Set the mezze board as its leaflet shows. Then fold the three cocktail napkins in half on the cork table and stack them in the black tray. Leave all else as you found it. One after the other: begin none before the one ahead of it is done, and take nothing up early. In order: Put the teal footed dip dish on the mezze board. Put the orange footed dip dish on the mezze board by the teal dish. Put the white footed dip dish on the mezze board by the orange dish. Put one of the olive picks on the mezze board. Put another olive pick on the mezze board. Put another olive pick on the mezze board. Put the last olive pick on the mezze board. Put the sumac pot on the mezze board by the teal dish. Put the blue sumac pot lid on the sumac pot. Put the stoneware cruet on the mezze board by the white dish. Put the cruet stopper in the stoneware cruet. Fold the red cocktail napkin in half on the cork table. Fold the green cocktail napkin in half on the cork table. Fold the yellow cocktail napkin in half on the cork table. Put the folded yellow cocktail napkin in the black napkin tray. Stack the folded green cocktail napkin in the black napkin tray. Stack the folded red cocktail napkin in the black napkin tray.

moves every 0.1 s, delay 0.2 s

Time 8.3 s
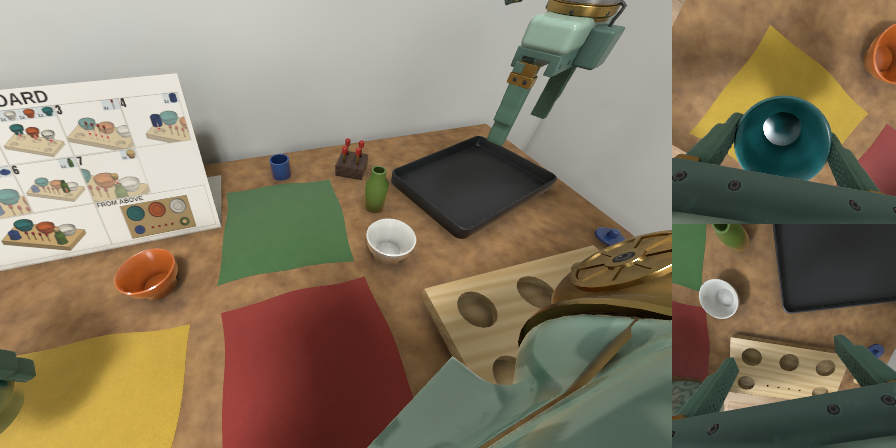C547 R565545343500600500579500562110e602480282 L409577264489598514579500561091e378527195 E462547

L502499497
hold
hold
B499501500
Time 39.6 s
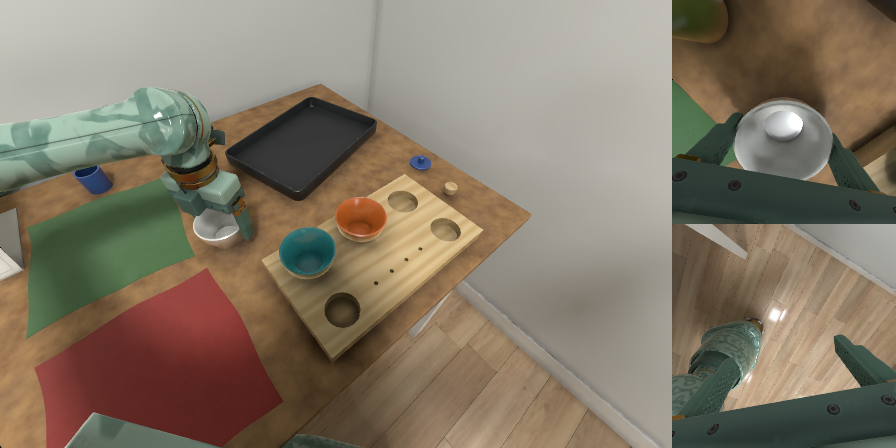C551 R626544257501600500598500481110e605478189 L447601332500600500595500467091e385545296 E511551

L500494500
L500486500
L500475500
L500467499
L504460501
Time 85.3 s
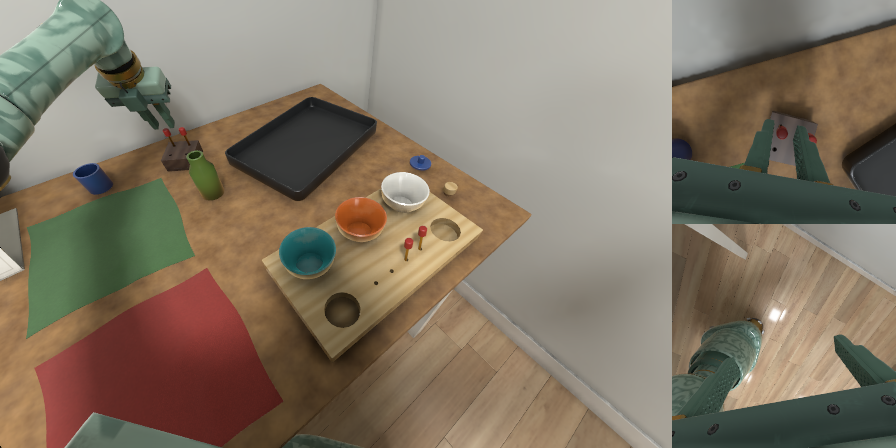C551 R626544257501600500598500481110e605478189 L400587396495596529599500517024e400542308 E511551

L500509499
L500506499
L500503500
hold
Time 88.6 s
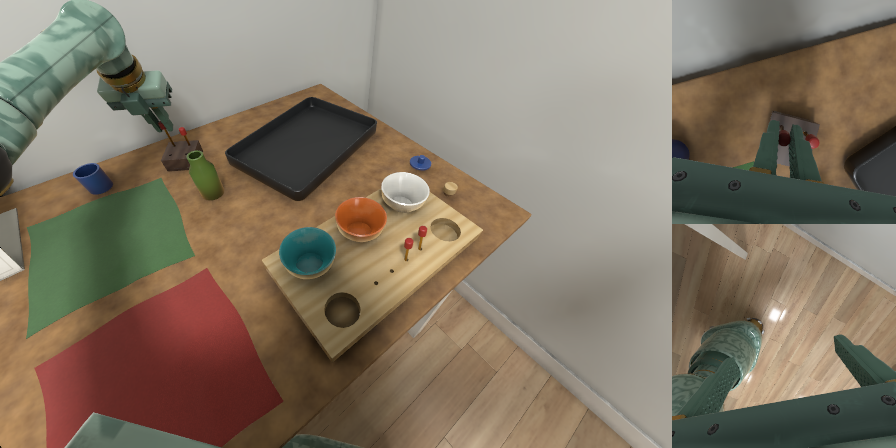C551 R626544257501600500598500481110e605478189 L400588396495596529599500517013e400543308 E511551

L500492500
L499489499
L500483499
L500472500
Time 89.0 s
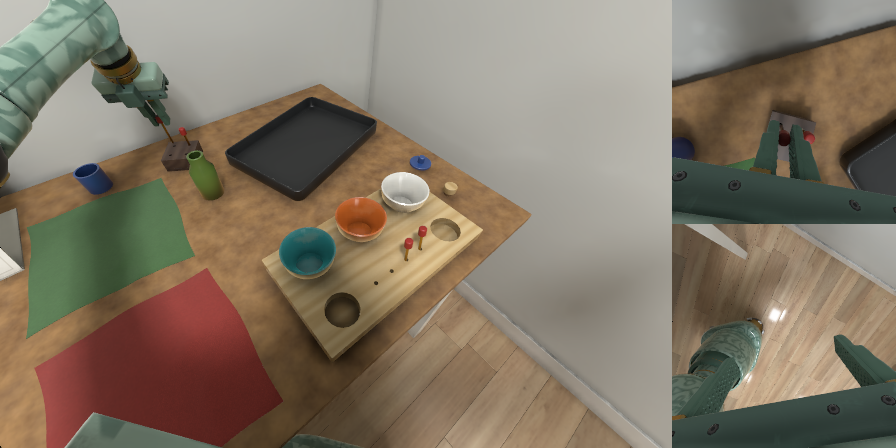C551 R626544257501600500598500481110e605478189 L400584396495596529599500517013e400541308 E511551

L502463499
L510462493500501500500
L519467486500503500500
L528480480500506500500e485495491
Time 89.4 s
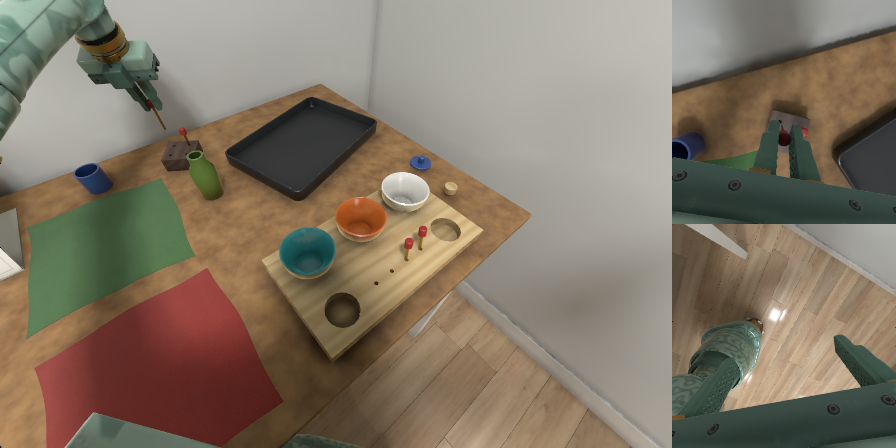C551 R626544257501600500598499481110e605478189 L400573395495596529599500517013e401537309 E511551

L534491476499508500500
L537499473499509500500
L538501472499509499500
L538501472498509499500
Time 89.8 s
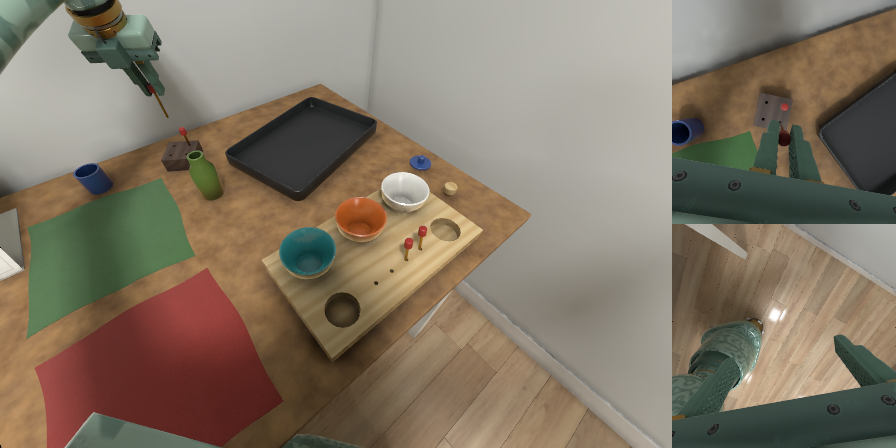C551 R626544257501600500598500481110e605478189 L411564388497596529600500510013e396534306 E511551

L538501473498509500500
L539501473499508500500
L539501473499508499500
L538501472499509499500
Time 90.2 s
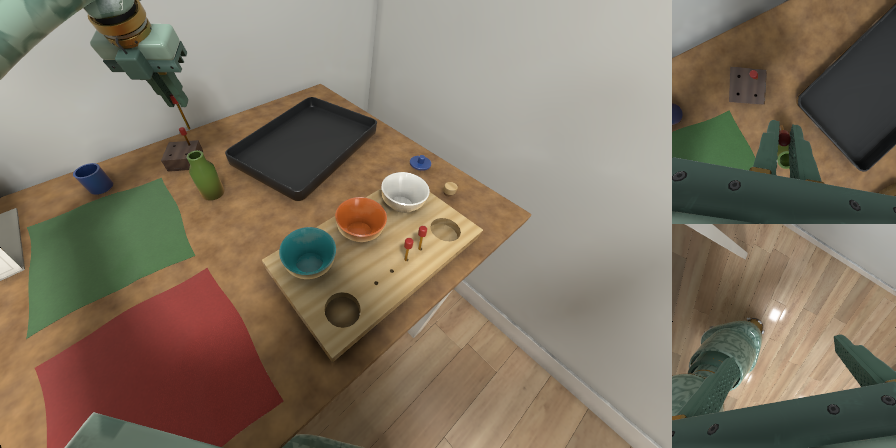C551 R626544257501600500598500481110e605478189 L427564377500596529600501497013e392535303 E511551

L538501472498509499500
L538501473499508500500
L539501473499508500500
L539500472499509500500
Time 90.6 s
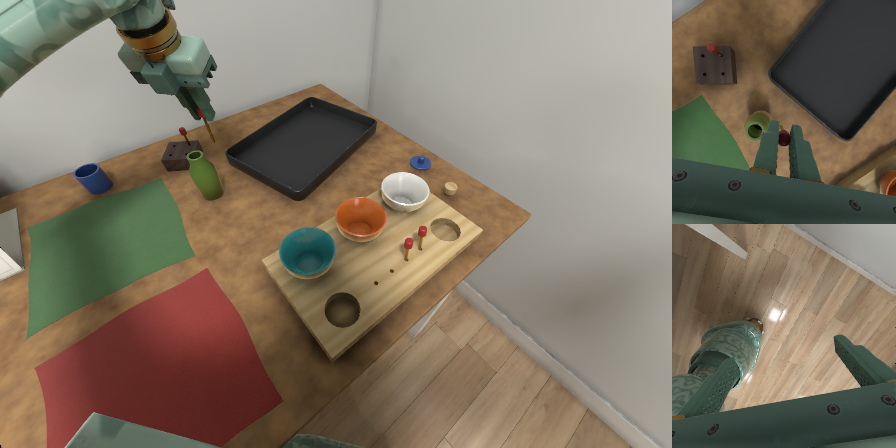C551 R626544257501600500598499481110e605478189 L442564366504596528599500485013e392535303 E511551

L538500472498509499500
L538501473499509499500
L537501473499509500500
L538501473499510500500
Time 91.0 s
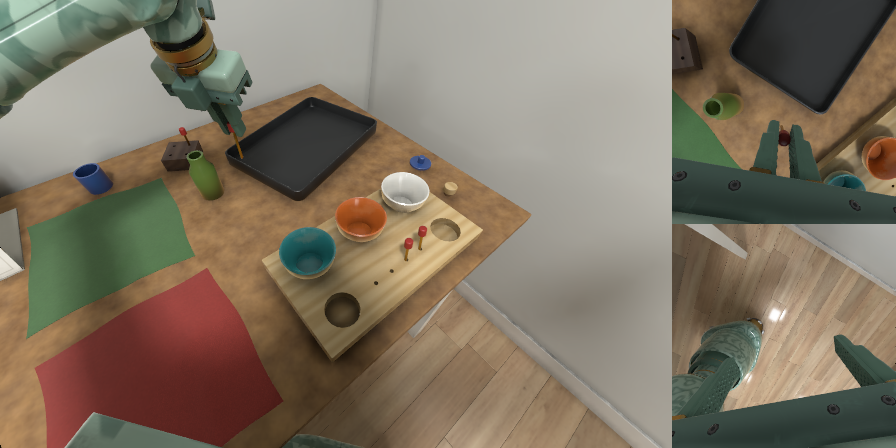C551 R626544257501600500598499481110e605478189 L457565357506596527597501474013e396534306 E511551

L538501473499510500500
L538501473499509499500
L537502474500508499500
L537502474500508500500e526500512
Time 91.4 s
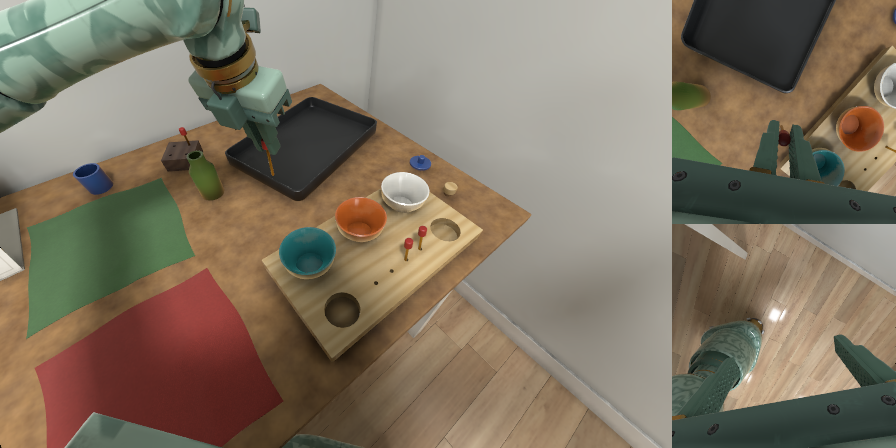C551 R626544257501600500598499481110e605478189 L475565344510597524592500460013e403532310 E511551

L537502474500509500500
L538502473500509500500
L537502474500509499500
L537503473500509499500
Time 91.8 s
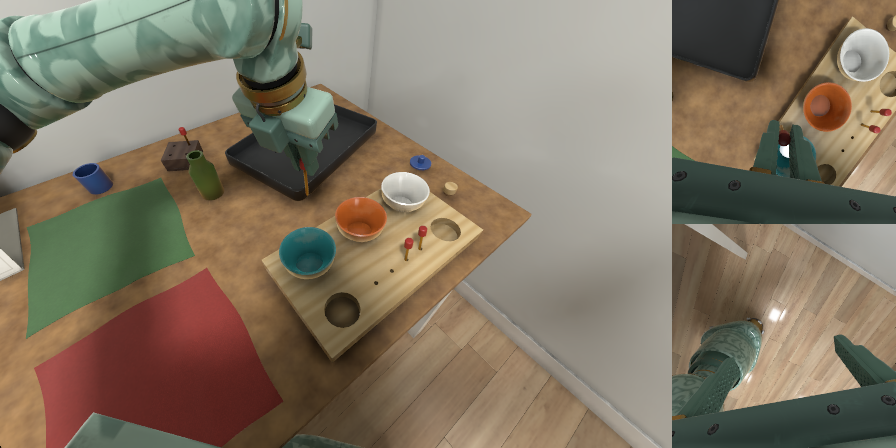C551 R626544257501600500598499481110e605478189 L490566334513597523586500449013e414531315 E511552

L537503473500510499500e535502507
L538503474500510500500e537503506
L537504474500509500500e537503504
L535508475500509499500e535506502
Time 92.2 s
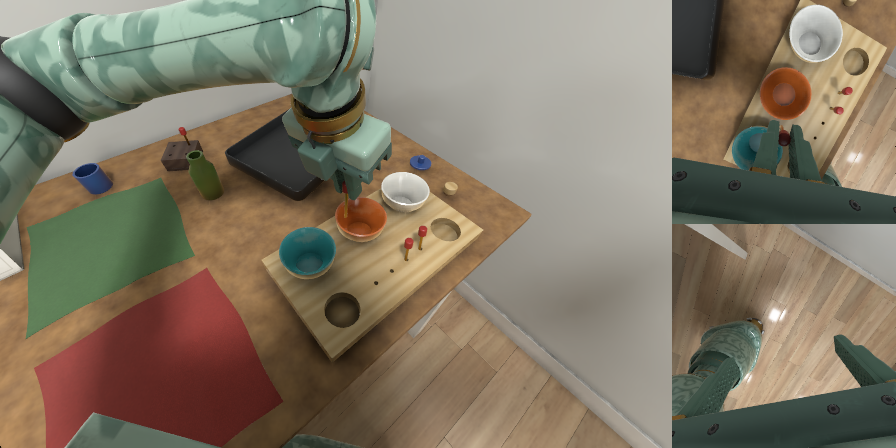C551 R626544257501600500598499481110e605478189 L506568323516596521578500438013e428530319 E511551

L531514478500509499500e530513501
L521526485e520522500
L510534492e509528499
L502530497
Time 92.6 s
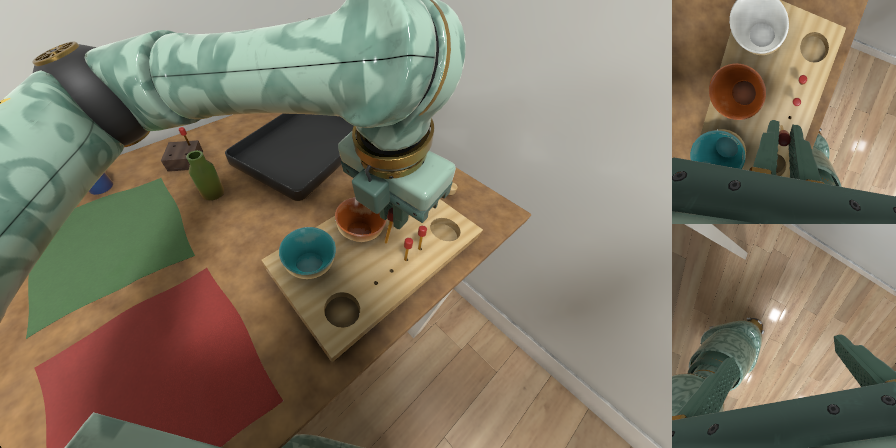C551 R626544257501600500598499481110e605478189 L521571313519596519570500428013e443533320 E511551

L500521499
L500510500
hold
L499499500500501500500
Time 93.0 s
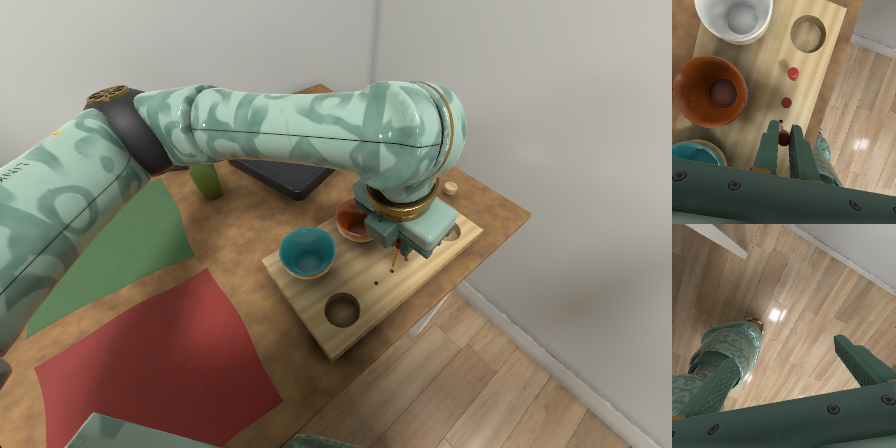C551 R626544257501600500598499481110e605478189 L524583311519596518569500427013e445542319 E511551

hold
hold
L500501500501500499500
L500502500
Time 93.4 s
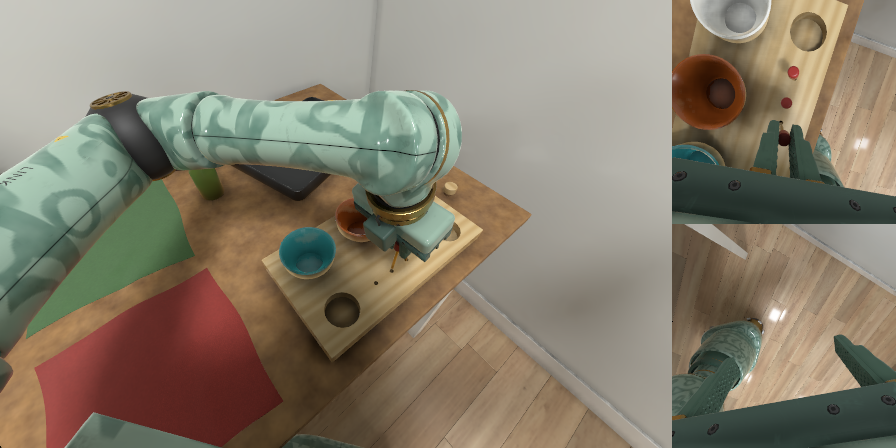C551 R626544257501600500598500481110e605478189 L524584311520596518568500427013e445543319 E511551

L499503499501500499500
L499503500501499499500
L500504500
L500504499501500500500
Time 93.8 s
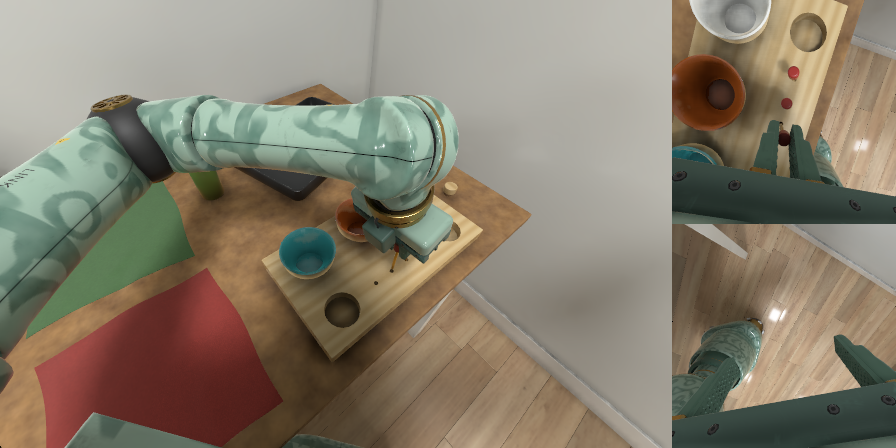C551 R626544257500600500598500481110e605478189 L524585311521596519568500427013e444544319 E511551

L500504499
L500503499
L500503500
L500503500
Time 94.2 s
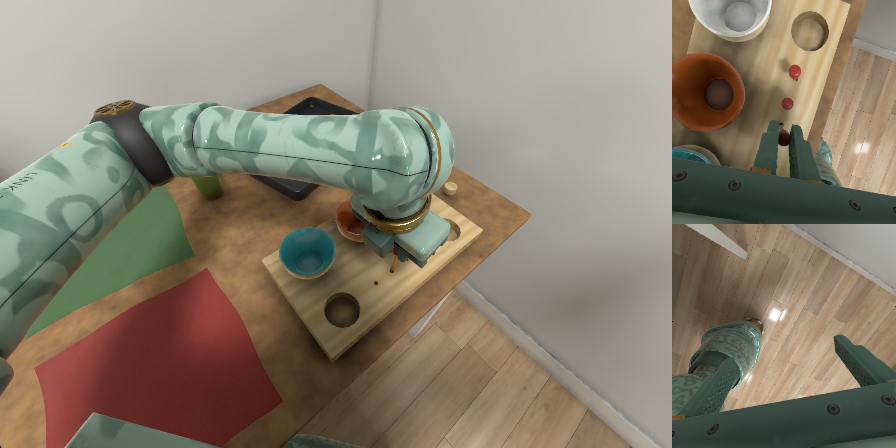C551 R626544257500600500598500481110e605478189 L524587311521596520568501427013e444546319 E511551

L499504500
L499504499
L500505499
L500505499
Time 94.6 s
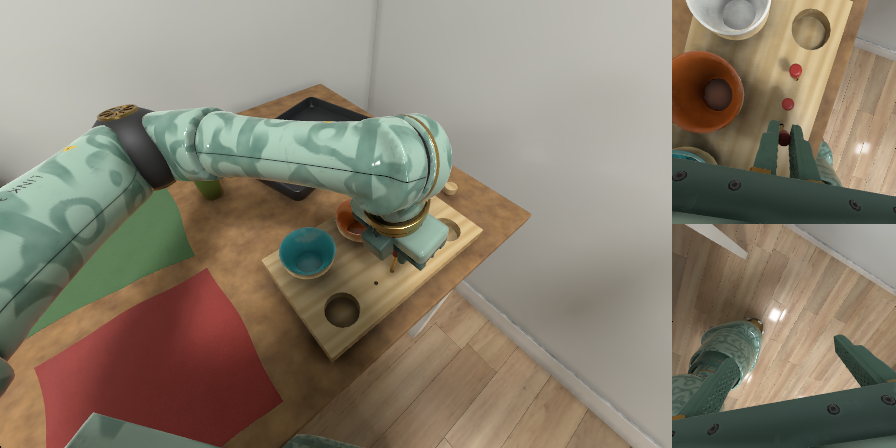C551 R626544257500600500598500481110e605478189 L524589311521596520568501427013e444547319 E511551

L500505500
L500505500
L500505500
L500505499
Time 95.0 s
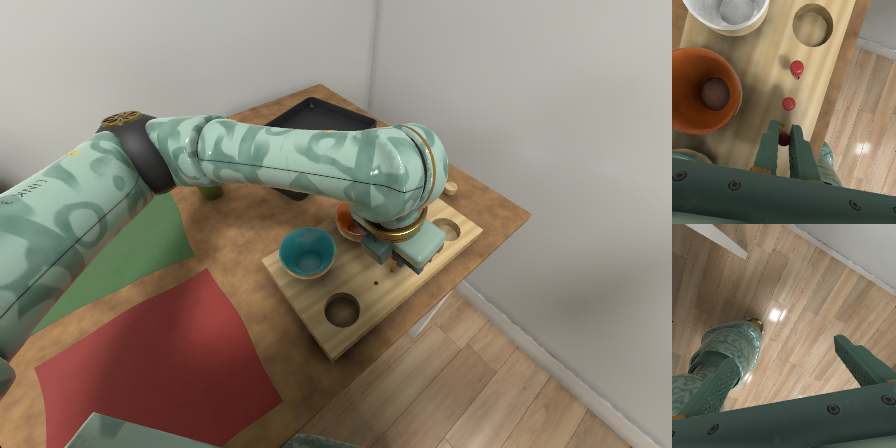C551 R626544257501600500598500481110e605478189 L524591311521596520568500427013e444549319 E511551

hold
hold
L499502500499500500500
hold
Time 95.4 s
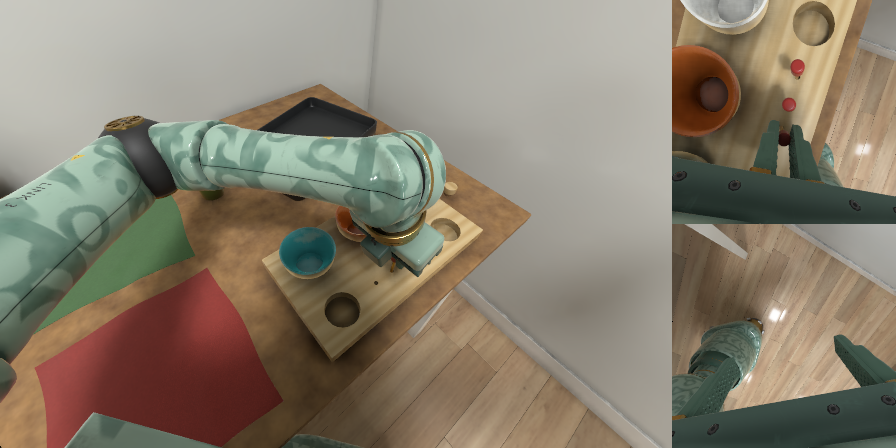C551 R626544257501600500598500481110e605478189 L524592311521595521568501427013e444550319 E511551

hold
L499501499
L499500499
hold
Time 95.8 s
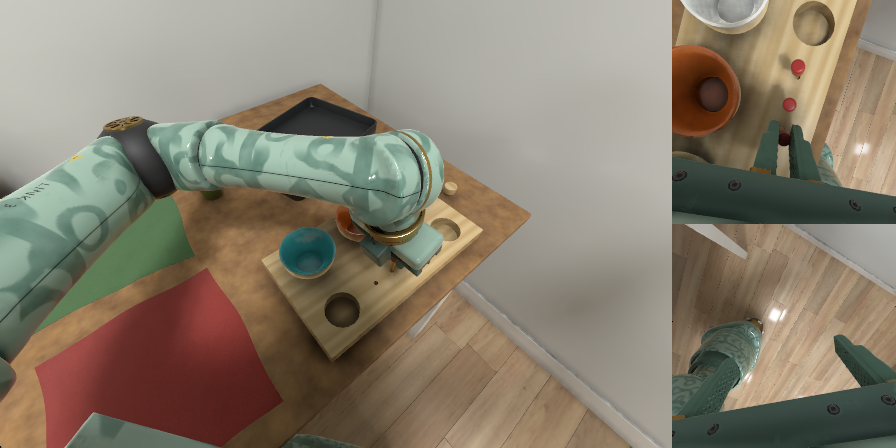C551 R626544257500600500598500481110e605478189 L524592311522596520568500427013e443550319 E511551

hold
L500500500500500500511
hold
hold
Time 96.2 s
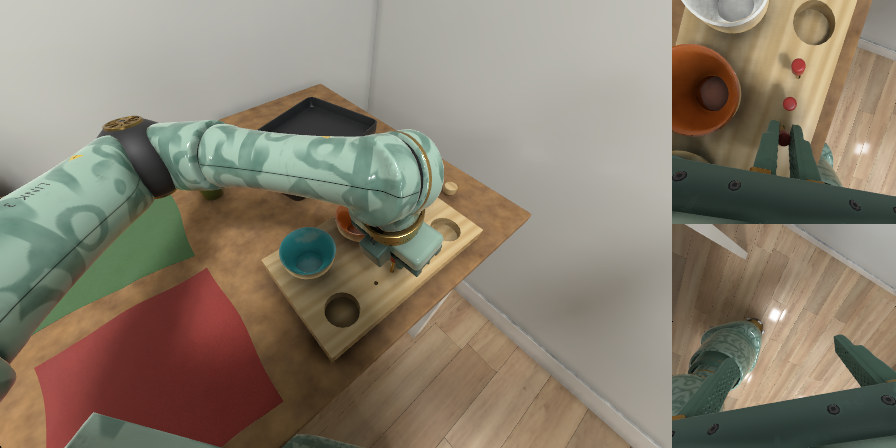C551 R626544257500600500598500481110e605478189 L524592311522596520568500427015e443550319 E511551

hold
hold
hold
hold
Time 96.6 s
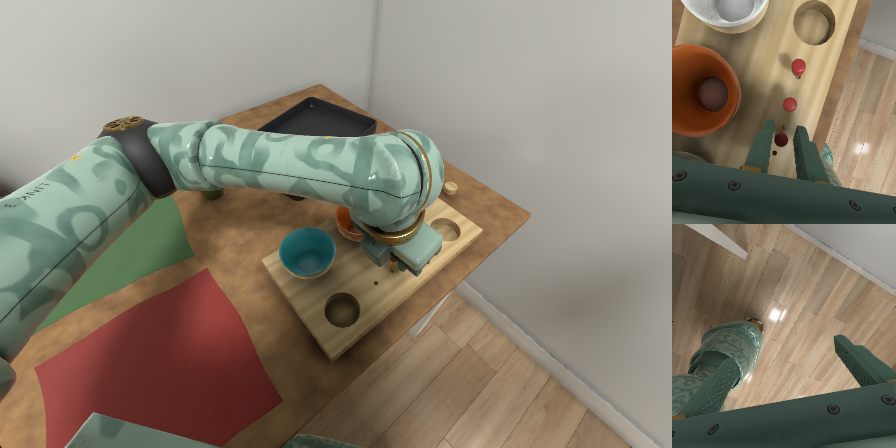C551 R626544257501600500598500481110e605478189 L524592311522596520568500427024e443550319 E511551

hold
L500494499
L500486499
L499476500e502484502
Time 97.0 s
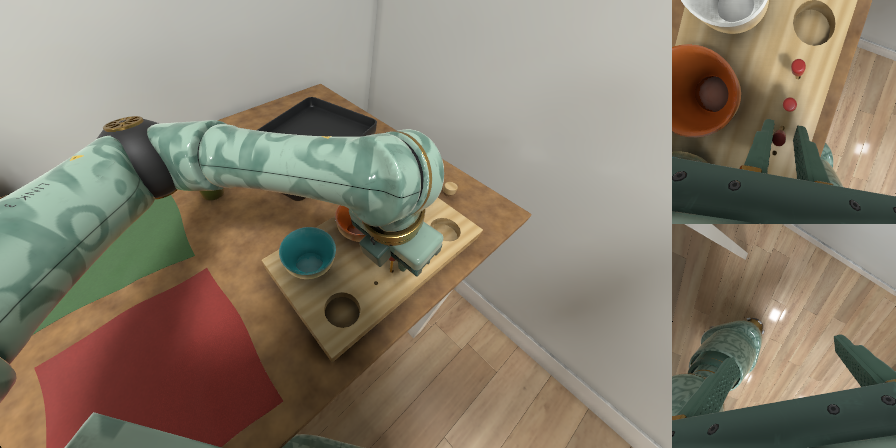C551 R626544257501600500598500481110e605478189 L524592311522596520568500427024e443550319 E511551

L498468501e501477503
L493464506500499500500e495473503
L485465513500497501500e486474502
L475477521499494501500
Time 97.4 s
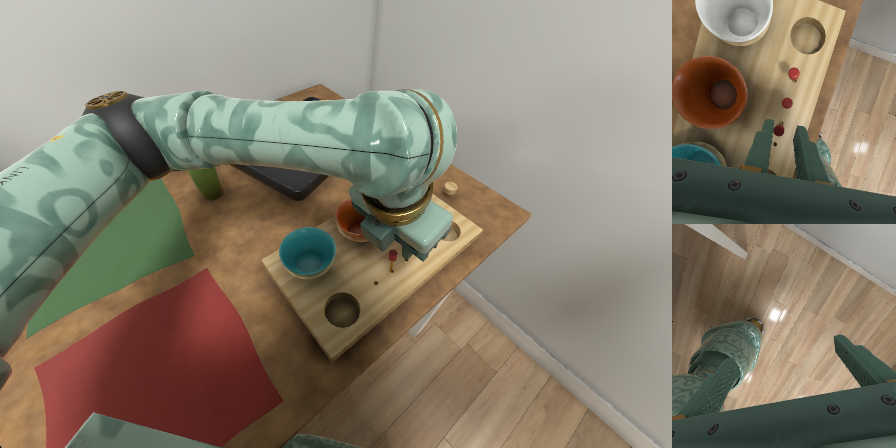C551 R626544257500600500598500481110e605478189 L523581311522596520568500427024e444543319 E511551

L468489527499491501500
L464497530499490501500
L464498530499490501500
L464498530499490501500
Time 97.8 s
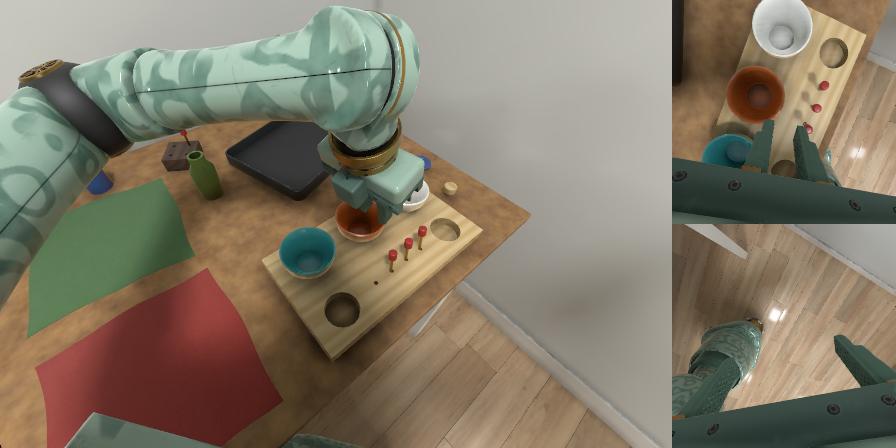C551 R626544257500600500598500481110e605478189 L512573321519596521575500434024e435536320 E511551

L464498530499490501500e469504493
L464498531499490501500
L464499530499490501500
L464499529500491501500
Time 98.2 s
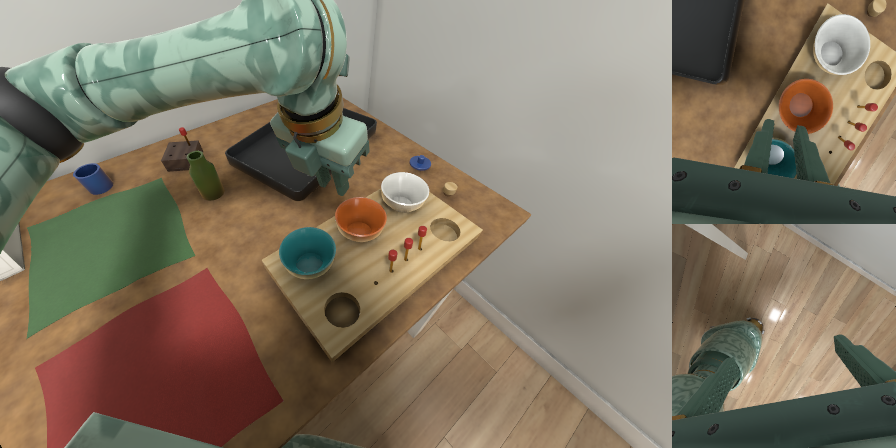C551 R626544257500600500598500481110e605479189 L497573333515596522584499446024e421536318 E511551

L463499529500491501500
L463499529500491501500
L463499529500491501500
L463499528500491500500
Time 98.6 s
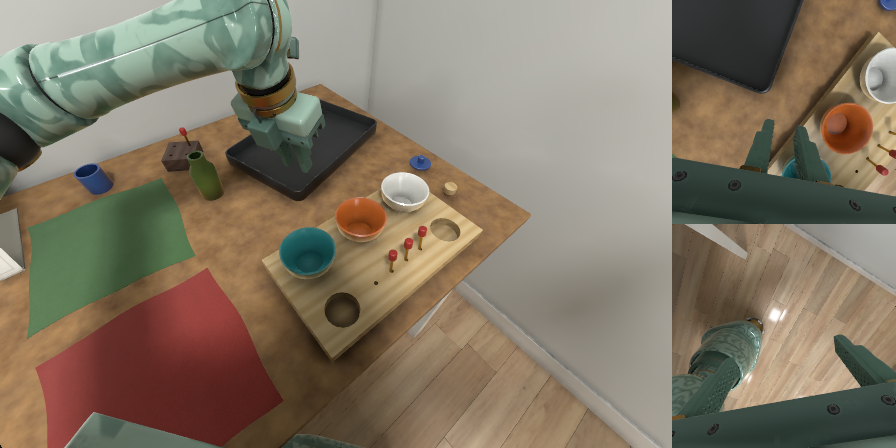C551 R626544257500600500598500481110e605479189 L482572346511597522590500457024e410537314 E511551

L462499528500490500500e484505492
L462499528501490500500
L462499528501490500500
L462499527502490500500
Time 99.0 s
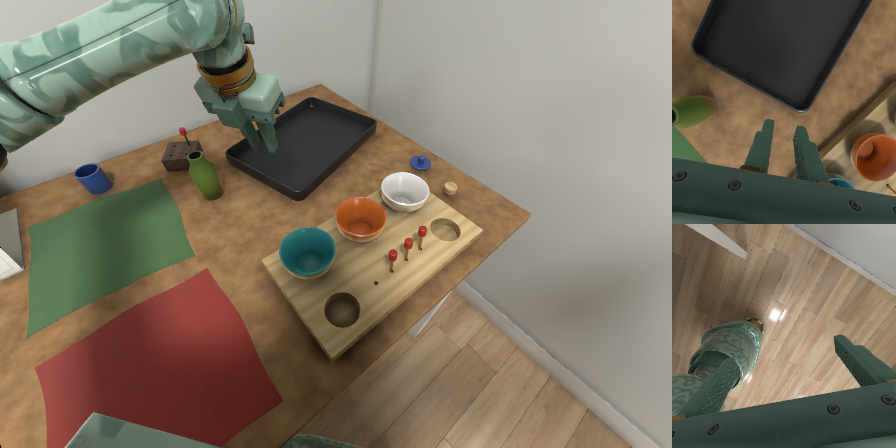C551 R626544257500600500598500481110e605478189 L466572358508597523595500470024e403537310 E511551

L461499527502490501500
L461500526501491501500
L461500526501491500500
L461500526502491500500
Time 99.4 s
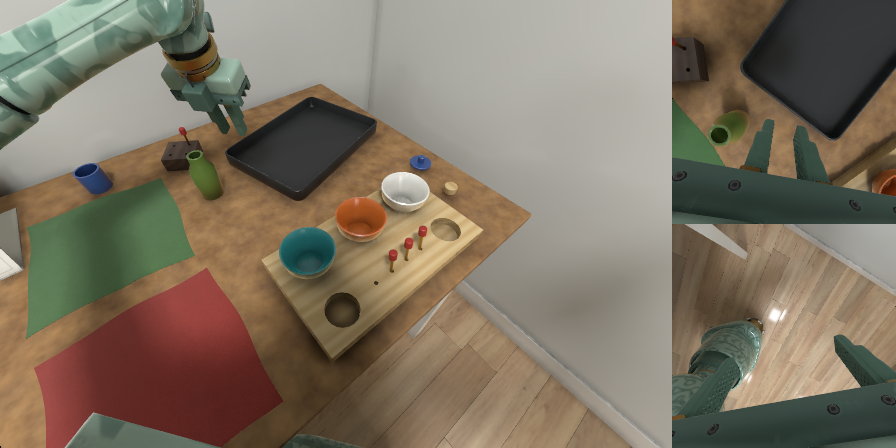C551 R626544257501600500598500481110e605478189 L450572369504597525599500484024e398538307 E511551

L461499526502490500500
L461499526501490500500
L462499527501491501500
L462500527502491501500
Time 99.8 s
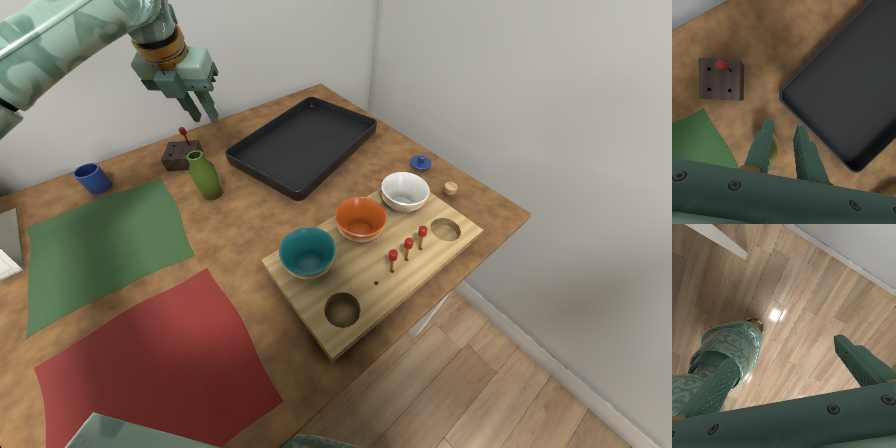C551 R626544257501600500598500481110e605478189 L433572380501596527600500498024e396538306 E511551

L462500526502491500500
L463503525502491500500
L468508523502491500500
L479519515
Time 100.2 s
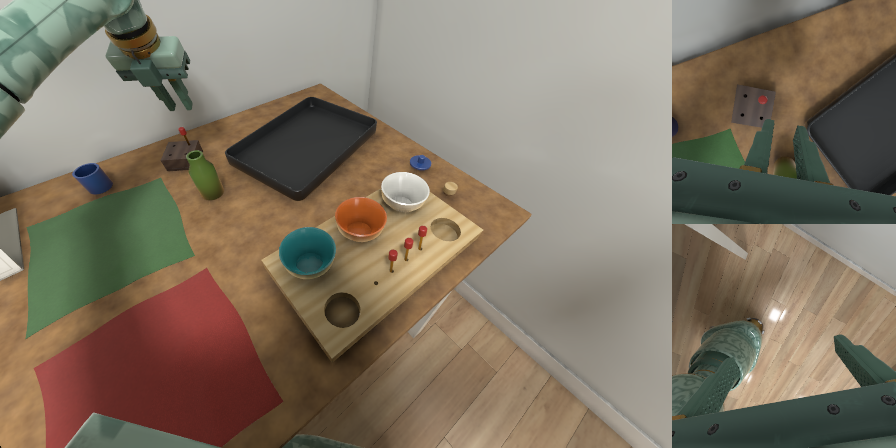C551 R626544257501600500598500481110e605478189 L418572390498596528600500509024e399538308 E511551

L490528507501498501500
L497526502
L500517500
L501507500
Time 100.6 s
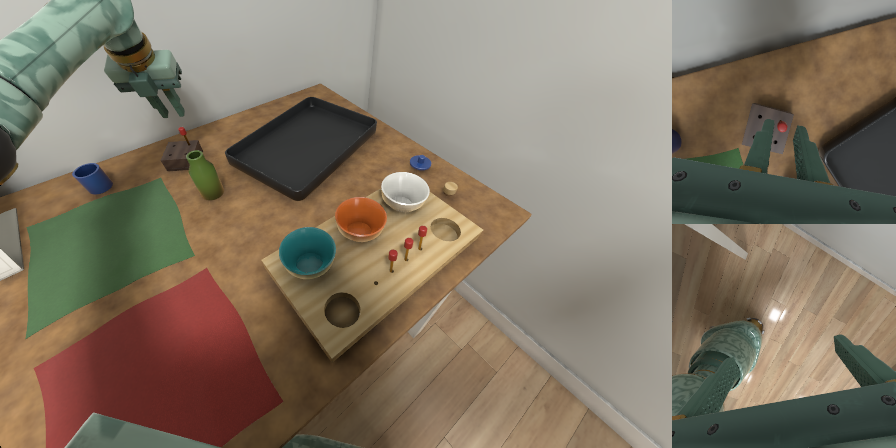C551 R626544257501600500598500481110e605478189 L408581396495596528598500517024e403540310 E511551

hold
hold
L500500499
hold
hold
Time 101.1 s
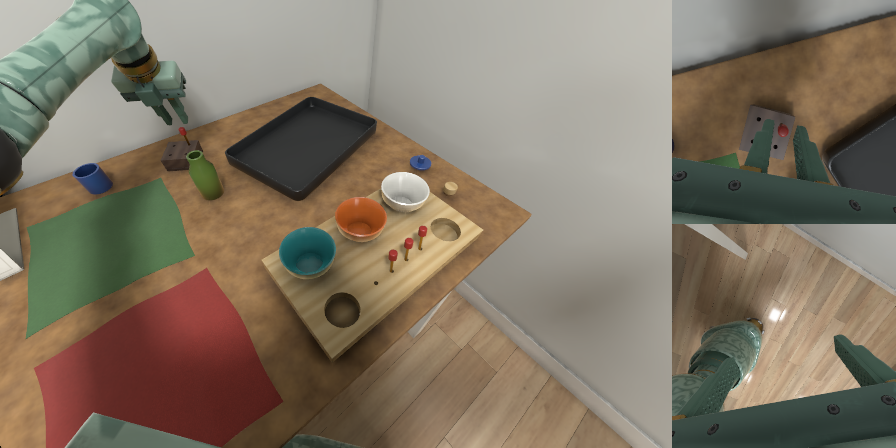C551 R626544257501600500598500481110e605478189 L409584397495596529598500517024e403542310 E511551

L500501500
L500503500
L501506500
L501508500
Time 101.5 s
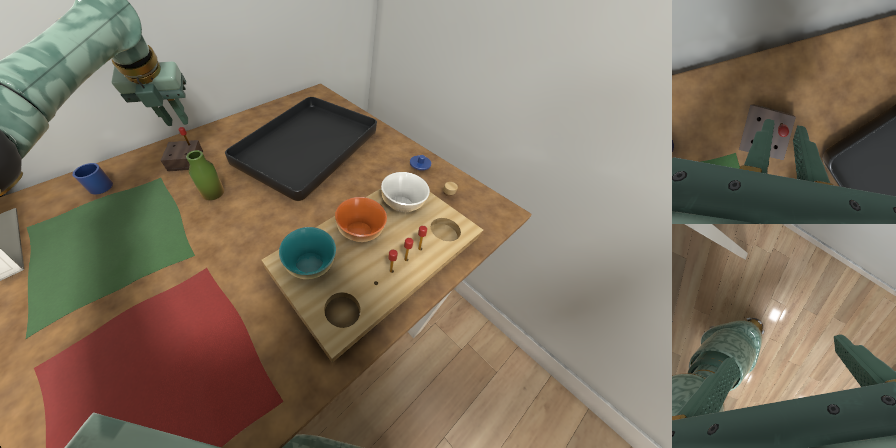C551 R626544257501600500598500481110e605478189 L408585396495596529599500517024e402542310 E511551

L500510500
L500511500
L500511500
L500510500
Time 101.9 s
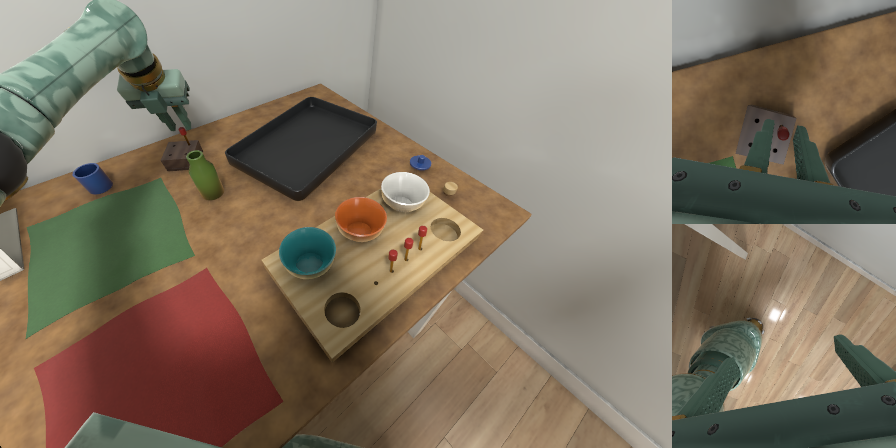C551 R626544257501600500598500481110e605478189 L409588397495596529599500517024e403544310 E511551

L500507500
L500504500
hold
L500500499
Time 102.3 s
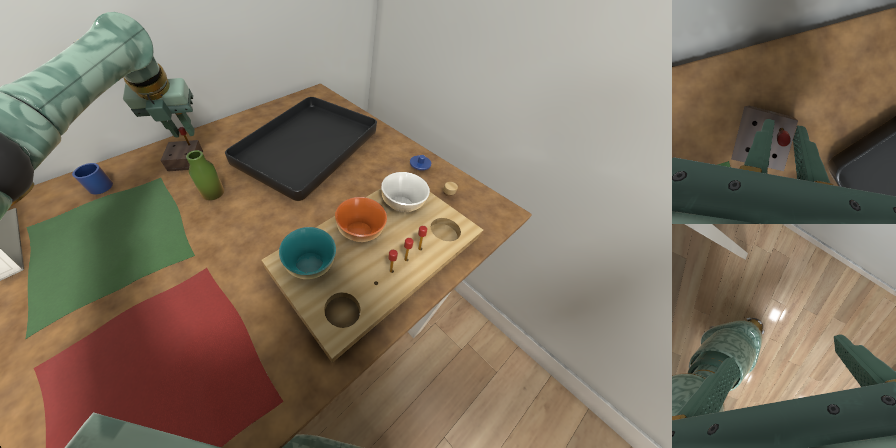C551 R626544257501600500598500481110e605478189 L409592397495596529599500517024e403546310 E511551

hold
hold
L500499500500500500497
L500499500500500500497
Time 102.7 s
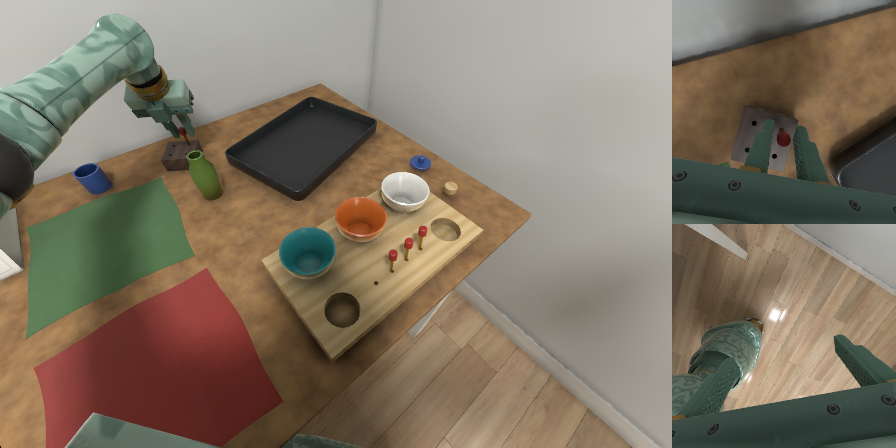C551 R626544257501600500598500481110e605478189 L409593397495596529599500517024e403546310 E511551

L500499499500500500497
L500500499
L500500500500500500497
L500500500
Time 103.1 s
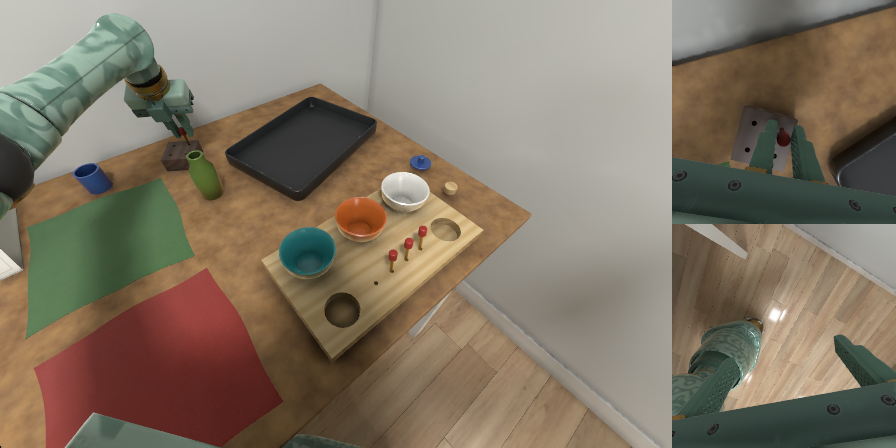C551 R626544257501600500598500481110e605478189 L409593397495596529599500517018e403546310 E511551

L500499500500500500497
hold
L500499499500500500497
hold
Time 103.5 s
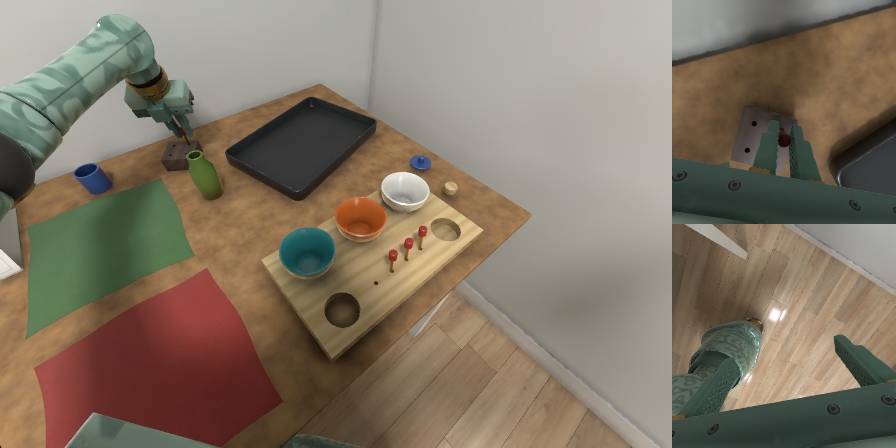C551 R626544257501600500598500481110e605478189 L409593397495596529599500517013e403546310 E511551

L499499499500500500497
L499500500500500500497
L500500500500500500497
L501499500500500500497
L500499499500500500497
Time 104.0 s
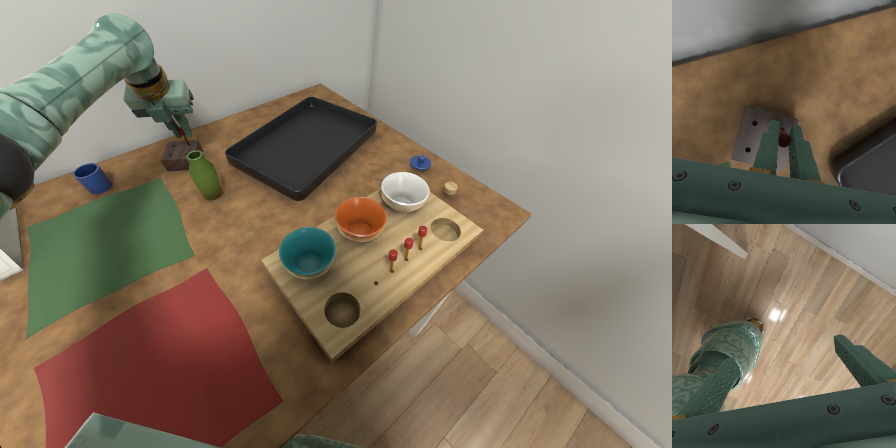C551 R626544257501600500598500481110e605478189 L409593397495596529599500517013e403546310 E511551

hold
L500497499
L500494500
L500491500
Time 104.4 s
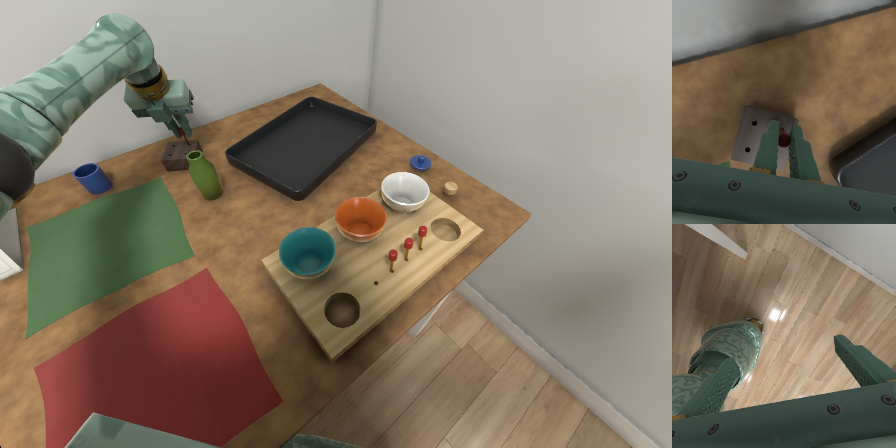C551 R626544257501600500598500481110e605478189 L409593397495596528598500517013e403546310 E511551

L500490500
L500489500
L500489500
L500489499
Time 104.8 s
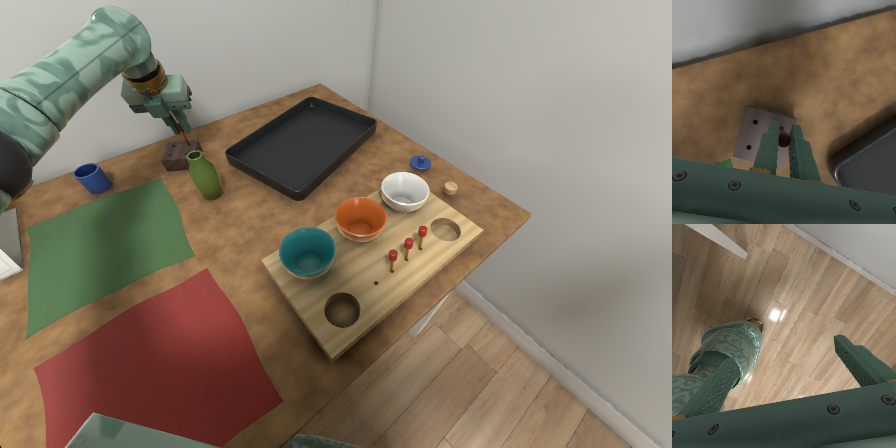C551 R626544257501600500598500481110e605478189 L409590397495596529598500517013e403545310 E511551

L500489499
L500491500
L500492500
L500489500
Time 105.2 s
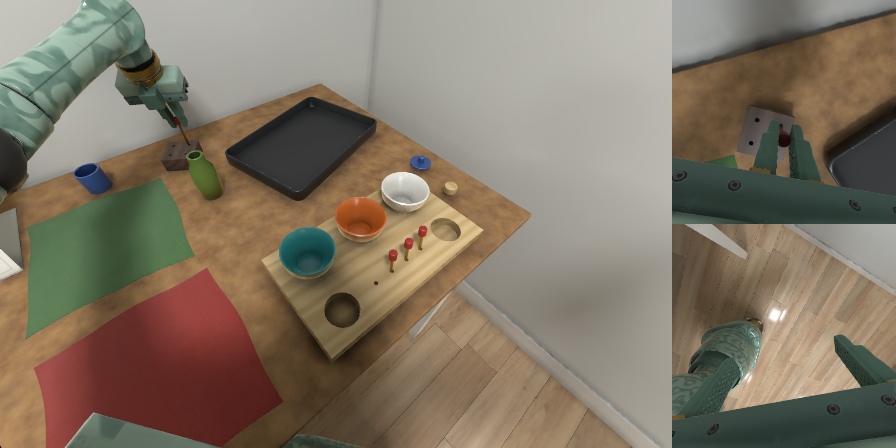C551 R626544257501600500598500481110e605478189 L409585397495596528599500517013e403543310 E511551

L499483499
L500472499
L502462498
L510462492500501500500
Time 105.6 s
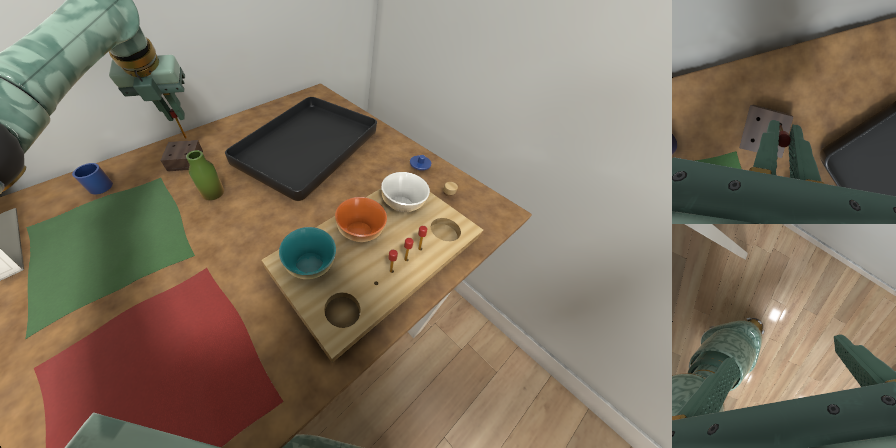C551 R626544257501600500598500481110e605478189 L409581397495596528598500517013e404541310 E511551

L518468485500503500500
L526480478499507500500e486494491
L532491474499510500500
L536498471499510500500
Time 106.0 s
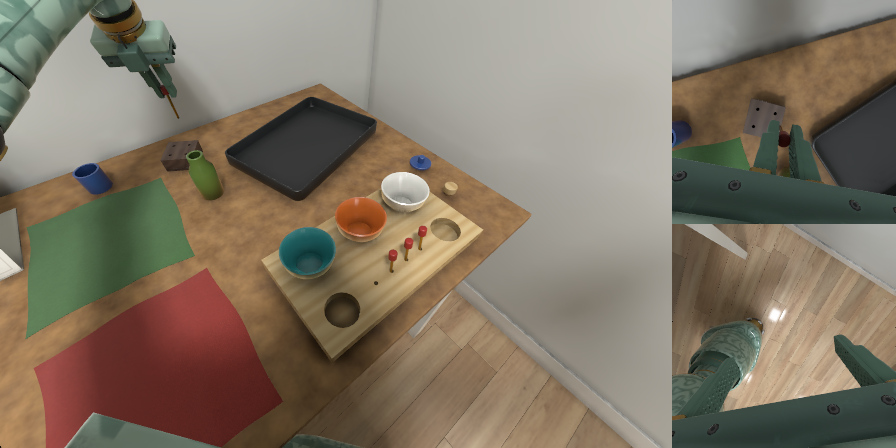C551 R626544257501600500598500481110e605478189 L412568395495596529599500516013e402535310 E511551

L537501470499509499500
L537502470498509499500
L536502470498509500500
L537501470499510500500
